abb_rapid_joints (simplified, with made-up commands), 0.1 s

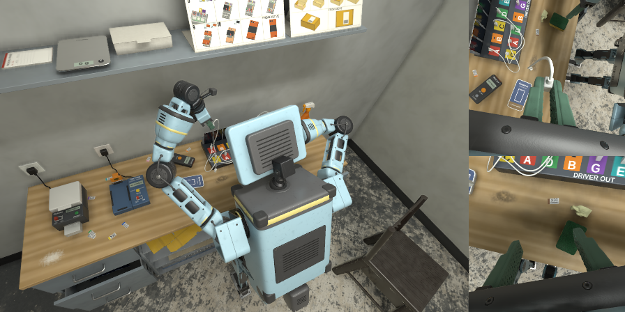R joints 145 45 -91 135 96 -78 69, 395 -120 1051, 33 19 -92, 39 -92 -5, 69. L joints 154 34 -71 74 130 -112 -27, 442 167 1329, -1 -42 -91, -100 0 1, 10. Torso joints 388. Base. Camera -237 408 2036, 54 -30 -78, -41 -91 6
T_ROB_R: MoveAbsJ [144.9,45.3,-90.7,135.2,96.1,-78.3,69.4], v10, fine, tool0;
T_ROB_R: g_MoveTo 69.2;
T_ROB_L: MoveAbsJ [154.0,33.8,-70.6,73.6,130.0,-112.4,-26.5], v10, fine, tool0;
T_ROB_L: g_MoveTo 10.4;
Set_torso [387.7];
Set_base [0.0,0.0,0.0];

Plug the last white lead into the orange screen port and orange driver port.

T_ROB_R: MoveAbsJ [143.2,36.9,-91.1,135.2,91.2,-75.1,73.7], v400, fine, tool0;
T_ROB_L: MoveAbsJ [153.9,33.8,-70.7,73.7,130.0,-112.3,-26.5], v10, fine, tool0;
T_ROB_L: g_MoveTo 0.1;
Set_base [0.0,-0.1,0.0];
